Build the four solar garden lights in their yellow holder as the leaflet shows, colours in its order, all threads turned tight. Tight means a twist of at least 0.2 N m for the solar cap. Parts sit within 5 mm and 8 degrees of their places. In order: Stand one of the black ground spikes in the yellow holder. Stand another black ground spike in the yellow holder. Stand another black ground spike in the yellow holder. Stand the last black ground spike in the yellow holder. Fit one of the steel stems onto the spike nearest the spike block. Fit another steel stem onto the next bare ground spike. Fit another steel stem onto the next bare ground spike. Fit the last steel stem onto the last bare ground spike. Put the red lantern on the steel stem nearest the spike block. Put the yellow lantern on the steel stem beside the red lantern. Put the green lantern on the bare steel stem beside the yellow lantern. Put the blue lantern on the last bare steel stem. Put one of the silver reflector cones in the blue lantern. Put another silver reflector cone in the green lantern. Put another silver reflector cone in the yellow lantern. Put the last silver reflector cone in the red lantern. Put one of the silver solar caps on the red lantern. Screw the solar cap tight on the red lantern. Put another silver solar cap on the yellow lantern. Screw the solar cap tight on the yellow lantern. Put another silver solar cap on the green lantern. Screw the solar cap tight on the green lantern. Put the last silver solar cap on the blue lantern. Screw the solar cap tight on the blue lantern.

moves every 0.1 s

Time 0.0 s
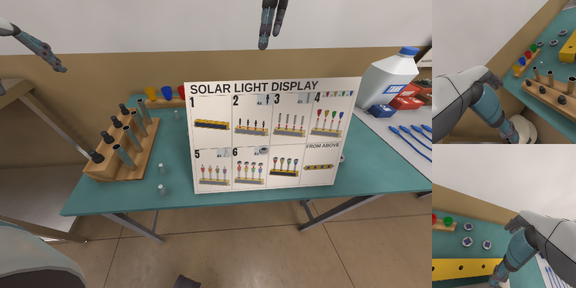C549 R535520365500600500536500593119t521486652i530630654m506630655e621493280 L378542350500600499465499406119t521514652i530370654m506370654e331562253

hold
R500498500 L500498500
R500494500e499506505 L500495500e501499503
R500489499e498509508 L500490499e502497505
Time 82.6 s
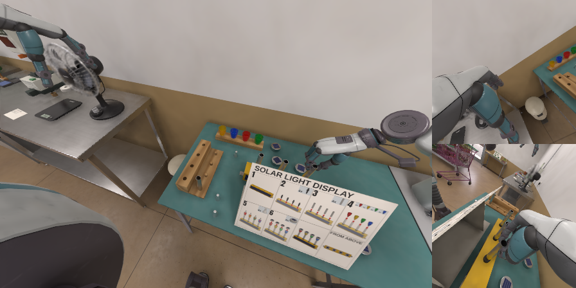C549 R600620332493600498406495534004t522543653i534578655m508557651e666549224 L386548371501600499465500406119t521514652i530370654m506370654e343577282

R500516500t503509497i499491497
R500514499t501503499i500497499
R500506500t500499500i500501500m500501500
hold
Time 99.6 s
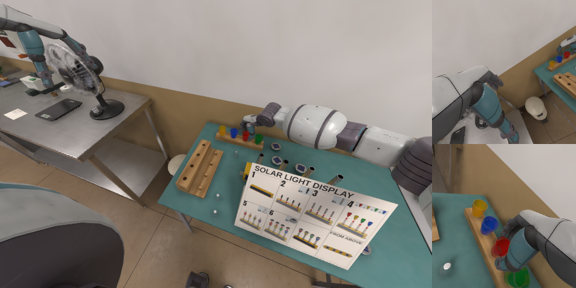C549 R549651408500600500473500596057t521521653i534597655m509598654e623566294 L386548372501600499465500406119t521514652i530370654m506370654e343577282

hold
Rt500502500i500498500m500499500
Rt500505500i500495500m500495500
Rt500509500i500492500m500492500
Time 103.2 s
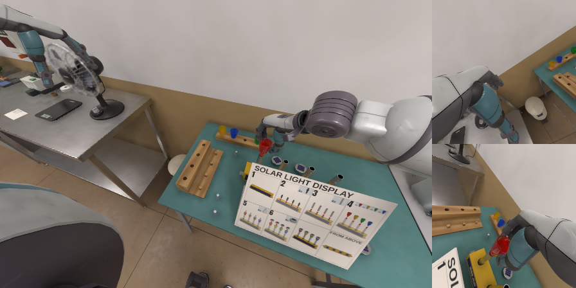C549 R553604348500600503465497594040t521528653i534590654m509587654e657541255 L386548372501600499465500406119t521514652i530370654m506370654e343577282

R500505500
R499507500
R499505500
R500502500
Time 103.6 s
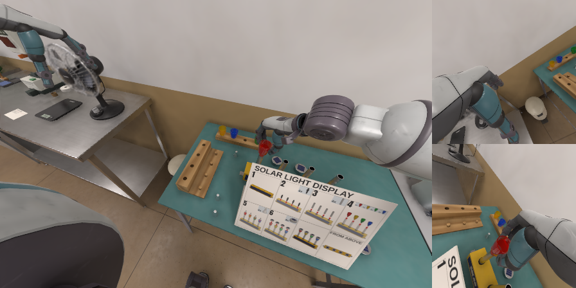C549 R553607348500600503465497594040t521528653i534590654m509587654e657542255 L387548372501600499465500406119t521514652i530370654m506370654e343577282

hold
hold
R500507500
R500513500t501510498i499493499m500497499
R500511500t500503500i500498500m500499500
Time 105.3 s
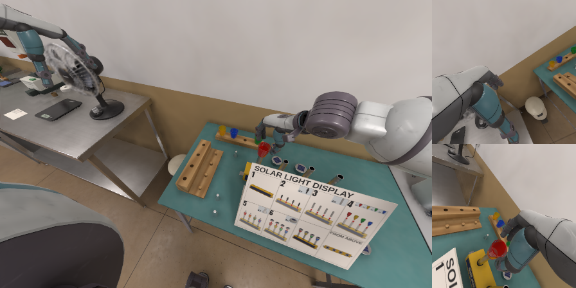C549 R553602349500600504465496594059t521519653i534598655m509598654e657541255 L386548372501600499465500406119t521514652i530370654m506370654e342577282

R488474521499498500500
R482489535499497500500
R477505545499497500500e476499542
R474517548499497500500e472505544
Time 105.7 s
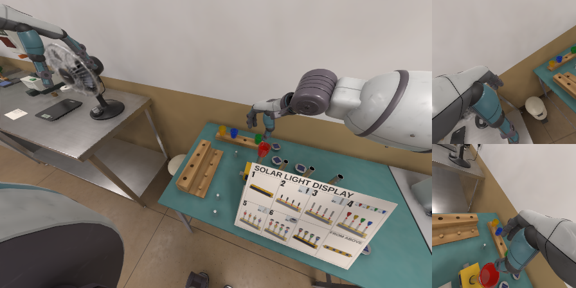C549 R545600364500600502461498592062t521517653i534599655m509599654e650537269 L386548372500600499465499406119t521514652i530370654m506370654e343577282

R475522547500497500500e471510541
R476526544e471515537
R477528542501498500500e471517535
R477529542501497500500e469518533
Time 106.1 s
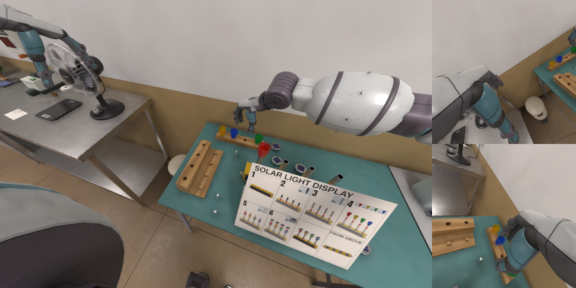C549 R534610383500600501457499590062t521517653i534599655m509599654e637542286 L386548372500600499465499406119t521514652i530370654m506370654e343577283

R477532542501497500500e468519531
R477532542501497500500e466519529
R478534541501497500500e465521528
R478534541501497501500e463521526
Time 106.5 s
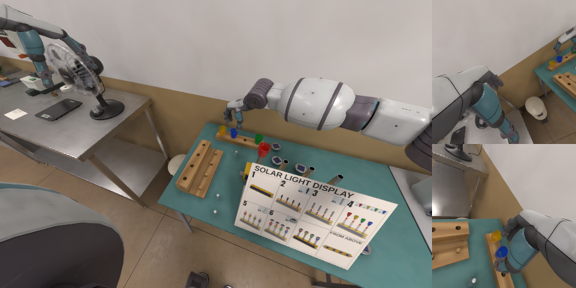C549 R524624401500600500453500588062t521517653i534599655m509599654e622550299 L386548372500600499465499406119t521514652i530370654m506370654e343577282

R479535539
R480533537501498500500
R482533534501497500500
R486528527501498500500
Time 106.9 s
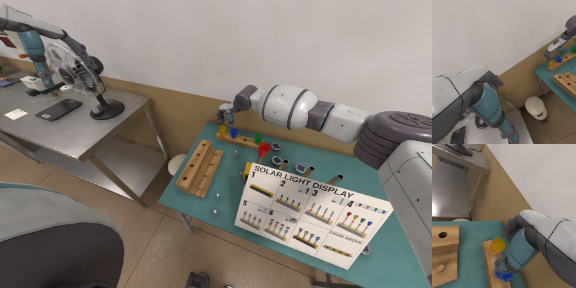C549 R516638416499600499450501586062t521517653i534599655m509599654e604560309 L387548372500600499465499406119t521514652i530370654m506370654e343577282

R491522519
R496513510
hold
hold
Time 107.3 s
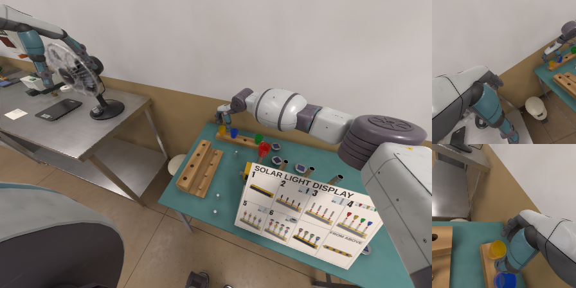C549 R514643420500600500449500586062t521517653i534599655m509599654e598564311 L387548372501600499465500406119t521514652i530370654m506370654e343577282

hold
hold
hold
hold
hold
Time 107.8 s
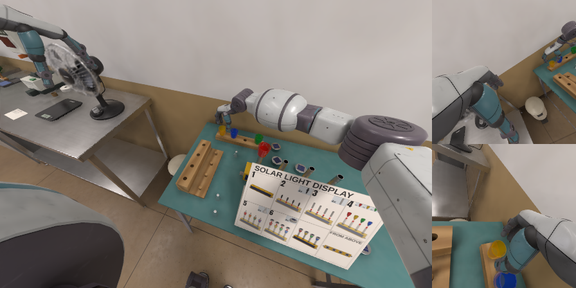C549 R514643420500600500450500586062t521517653i534599655m509599654e598564311 L387548372501600499465500406119t521514652i530370654m506370654e343577282

R500508501t500502500i500498500m500499500e497501501
R499516501t500503500i500499500m500500501e495505502
R499520501t500508500i499497500m500498500
R500518502t500501500i500499500m500498500
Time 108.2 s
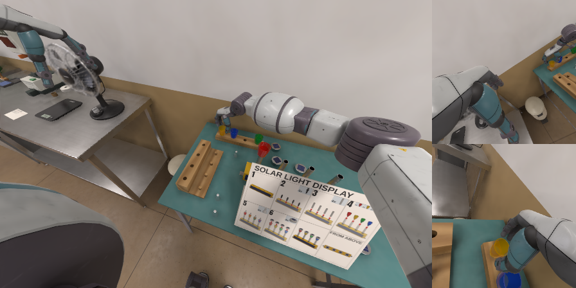C549 R514648420500600500449500586058t521520653i534598655m509599654e596566311 L386548372501600499465500406119t521514652i530370654m506370654e343577282

R501510502t500503500i500497500
Rt500497500i500499500
hold
Rt500500501i500498500m500499500
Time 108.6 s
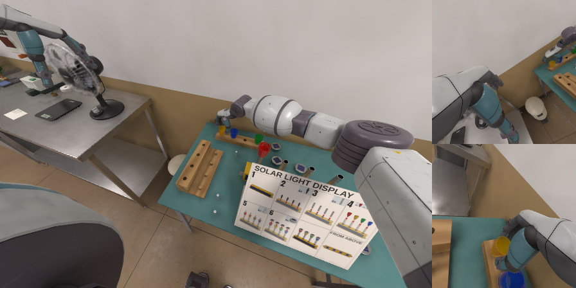C549 R514651421500600500450500586056t521521653i534596655m509597654e596568311 L386548372501600499465500406119t521514652i530370654m506370654e343577282

Rt500505500i500495500m500495500
Rt500509500i500492500m500492500
Rt500511500i500490500m500490500
Rt500499500i500499500m500498500
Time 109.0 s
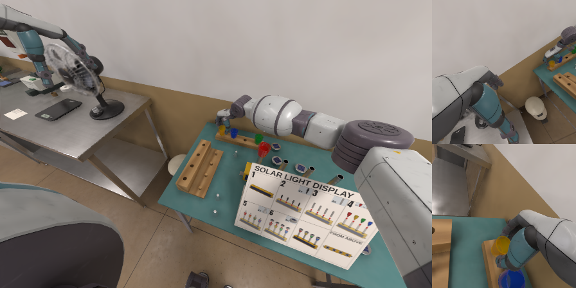C549 R514651420500600500450500586044t521526654i534590655m509589654e596568311 L386548372501600499465500406119t521514652i530370654m506370654e343577282

Rt501503499i499498499
Rt502509498i499495499m500500499
Rt502514497i499493498m499497498
R500497500
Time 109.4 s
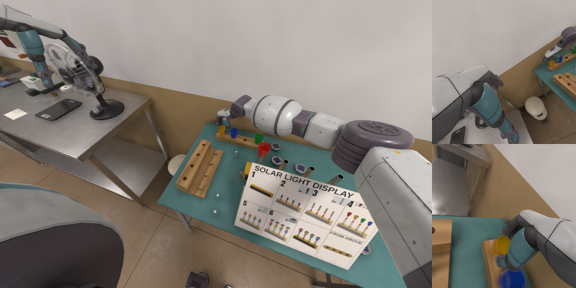C549 R514651420500600500450500586042t521527653i534591655m509588653e596568311 L386548372501600499465500406119t521514652i530370654m506370654e343577282

R500482500t501513498i499490499m500496500
R501466499i499489498
R507455492m500497500e519473496
R513454482500499500500t502512498i499489498e529470491
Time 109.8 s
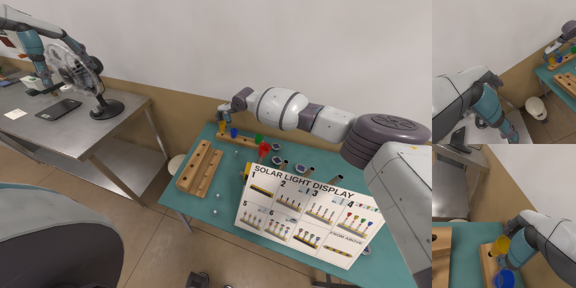C549 R515639419500600500450499586040t521528653i534591655m509586654e600561310 L386548372501600499465500406119t521514652i530370654m506370654e343577282

R520456474e537472485
R524462468e540476480
R527464466
R528465465500500500500
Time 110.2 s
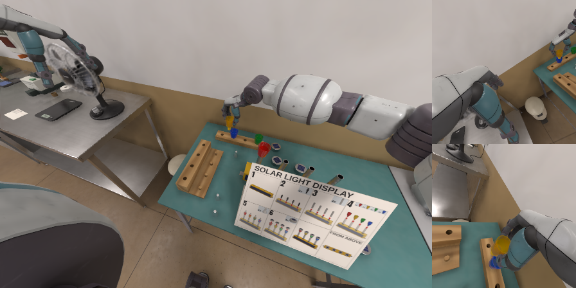C549 R525621407500600502449498586040t521528653i534591655m509586653e617550302 L386548372501600499465500406119t521514652i530370654m506370654e343577282

R528469464
R529471463e537481470
R530472461e535480468
R530473461e534483465
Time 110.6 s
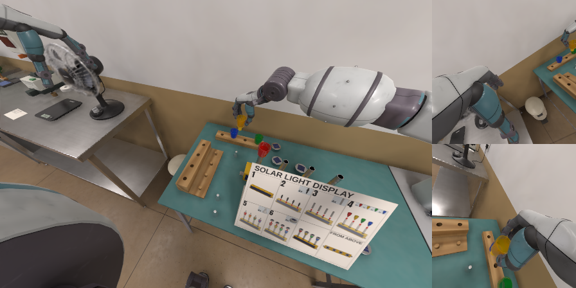C549 R537608391500600503449498586040t521528653i534591655m509586653e634542289 L386548372501600499465500406119t521514652i530370654m506370654e343577282

R530475460e533485463
R531477459499500500500e532487460
R532478459e531489458
R532479459t504512498e529489456
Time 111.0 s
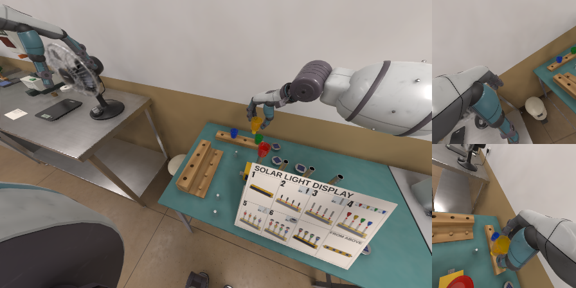C549 R550598374500600504449497586040t521528653i534591655m509586653e648537272 L386548372501600499465500406119t521514652i530370654m506370654e343577282

R532484458e528492453
R533484458500500500500e526493450
R534490457e524496447
R534497456e521500447
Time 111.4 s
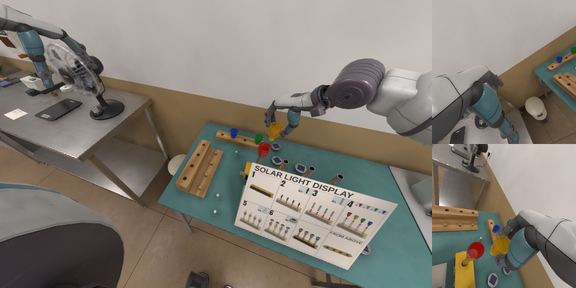C549 R564592355500600504449496586040t522527653i534591655m509586653e659535250 L386548372501600499465500406119t521514652i530370654m506370654e343578282

R532505460e518504448
R528518465e514509454
R519524477499499500500e508510470
R510525488e504509485
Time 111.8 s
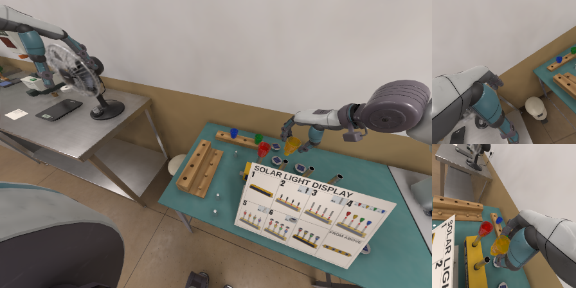C548 R575597341500600504449496586040t522527653i534591655m509586653e665538232 L387548372501600499465500406119t521514652i530370654m506370654e343578283

R504519496
R501512500t501513497
R500507500
hold
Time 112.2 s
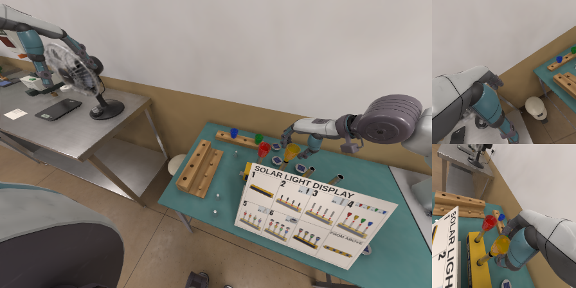C549 R576603340500600504448497586040t522528653i534591655m509586653e665540230 L386548372501600499465500406119t521514652i530370654m506370654e343577282

hold
hold
hold
R501502500499500501500
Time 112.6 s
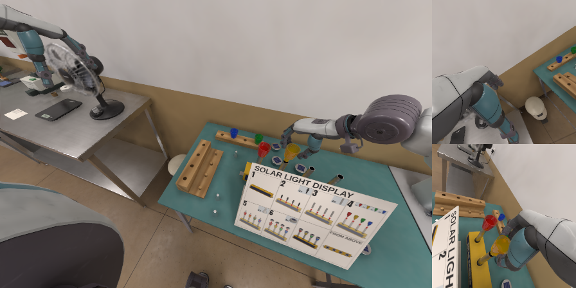C549 R576603340500600503448497586040t522528653i534591655m509586653e665540230 L386548372501600499465500406119t521514652i530370654m506370654e343577282

R502504500498500502500
R502504500
R501504500
R500506500
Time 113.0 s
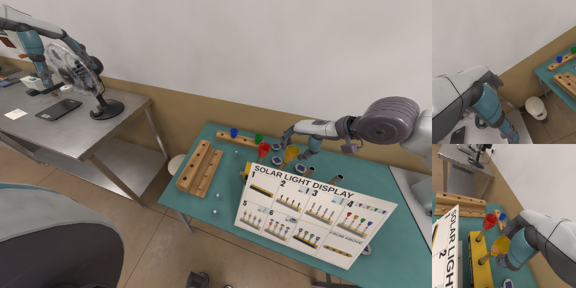C549 R577605340498600502449498586040t522528653i534591655m509586653e665540230 L386548372501600499465500406119t521514652i530370654m506370654e343577282

R500507500
R500505500
hold
hold
hold
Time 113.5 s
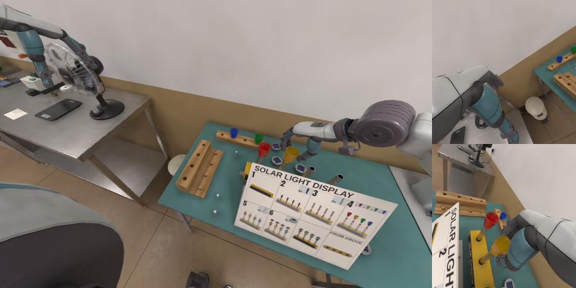C549 R577607340498600502449498586040t522528653i534591655m509586653e665541230 L386548372501600499465500406119t521514652i530370654m506370654e343577282

R500506500
R500512500t501509499i499492499
R500511500t500503500i499497500m500499500
R500506500t500499500i500501500m500501500
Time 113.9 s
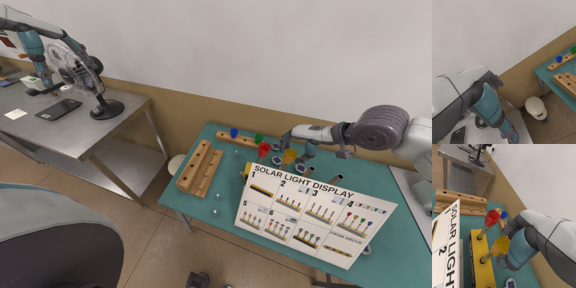C549 R577610340498600502449498586041t521527653i534591655m509586653e665543230 L386548372501600499465500406119t521514652i530370654m506370654e343577282

hold
Ri500501500m500502500
Rt500499500i500501500
Rt500497500i500503500m500503500
hold
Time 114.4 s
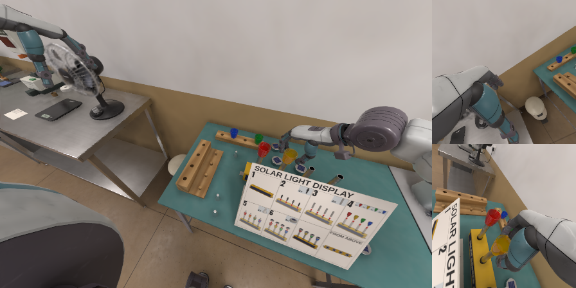C549 R577611339498600502449498586046t521525653i534594655m509589653e665543230 L386548372501600499465500406119t521514652i530370654m506370654e343577282

Ri500501500m500503500
Ri500498500m500503501
R500497500t500498500i500499500m500504501
R500484500t500494501i500503500m500507501
R499471502t500493500i499505499m500507500e500486501
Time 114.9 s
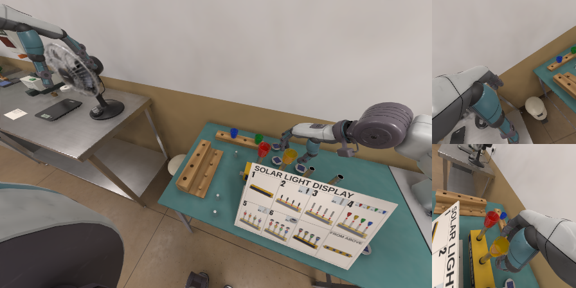C549 R577606339498600502449497586055t521520653i534596655m509596654e665542230 L386548372501600499465500406119t521514652i530370654m506370654e342577282

R498467510500499500500i499505500e499484507
R497473520500497500500e495488519
R494489535499496500500i500501500e491495534
R492506548499495500500e487502545
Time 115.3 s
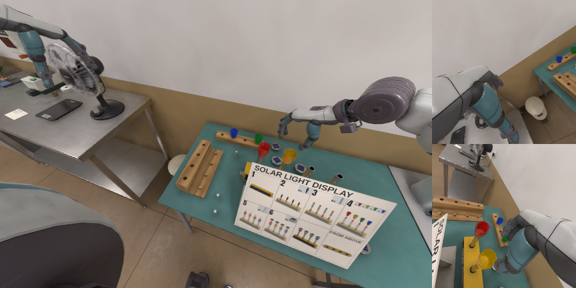C548 R575598351498600501445498583062t521517653i533599655m509599654e663537238 L387548372501600499465500406119t521514652i530370654m506370654e343577283

R492519552500495499500e484508547
R492527549500496499500e483512543
R493531544501496500500e482515540
R493533542501495500500e481517538
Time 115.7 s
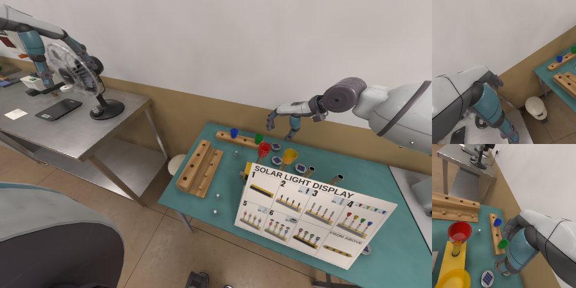C549 R572610371498600500439499579062t521516653i533599654m509599654e656542257 L387548372500600499465499406119t521514652i530370654m506370654e343577282

R494536542501495499500
R493537542501496499500
R493540540501496499500
R494540538501496500500e475523531
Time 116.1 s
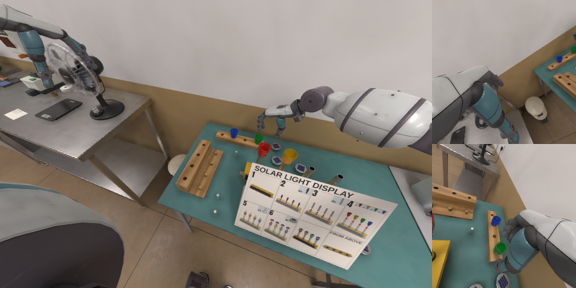C549 R569626388499600499433500575062t521516653i533599654m509599654e646551273 L387548372501600499465499406119t521514652i530370654m506370654e343577282

R495539534501496500500e475522528
R496537530501496499500
R497533522501497499500
R498526514501498499500
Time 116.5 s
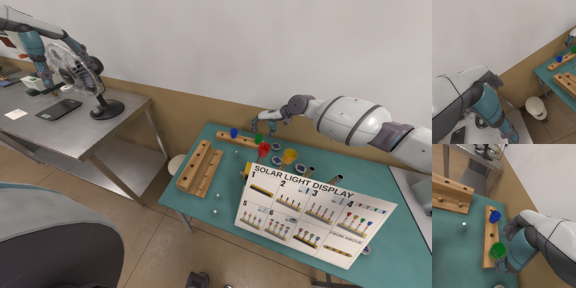C549 R567640400499600499429500571062t521516653i533599654m509599654e635561284 L387548372501600499465500406119t521514652i530370654m506370654e343577282

R500516506
hold
R501500500501500500500
hold
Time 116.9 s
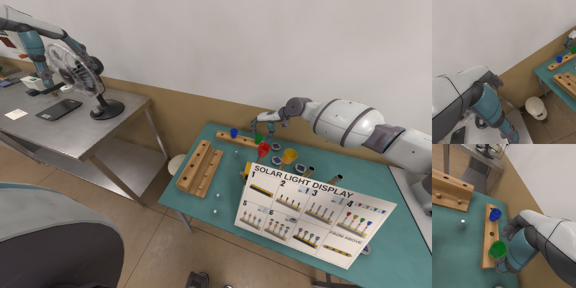C549 R567643401500600500429500570062t521516653i533599654m509599654e633564286 L387548372501600499465500406119t521514652i530370654m506370654e343577283

hold
hold
hold
hold
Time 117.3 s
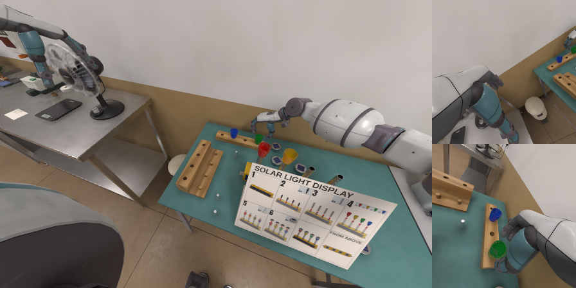C549 R567643401500600500429500570062t521516653i533599654m509599654e633564285 L387548372501600499465500406119t521514652i530370654m506370654e343577282

R500508502t500502500i500498500m500499500
R501516503t500503500i500499500
R500520502t501507500i500497500m500497500e495508503
R500516502t500501500i501500500m500500501
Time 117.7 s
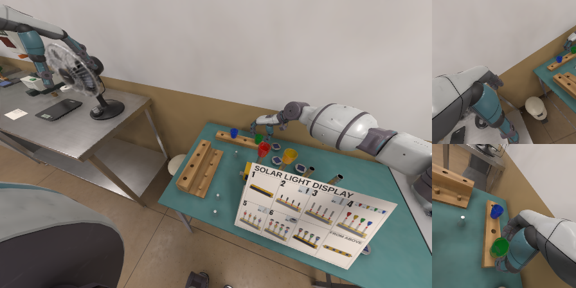C549 R567649402500600500429500570056t522521653i533597654m509597654e632567286 L387548372501600499465500406119t521514652i530370654m506370654e343577282

R500510501t500505500i500497500m500498500
Rt500498500i500499500m500499500
Rm500499500
Rt500500501i500499500m500499500
